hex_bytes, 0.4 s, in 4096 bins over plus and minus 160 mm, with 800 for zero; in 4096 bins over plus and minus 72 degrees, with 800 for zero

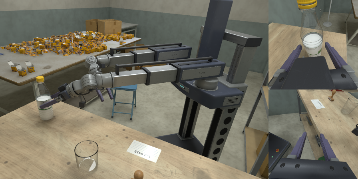R -115 494 853, 47 58 -66, -78 -7 -62, 45. L -383 475 759, -86 50 7, 9 0 100, 80. Camera 568, 3 45 89, 100 -6 0

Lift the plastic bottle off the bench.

7FF8007FF80080080070089A805919800800800000
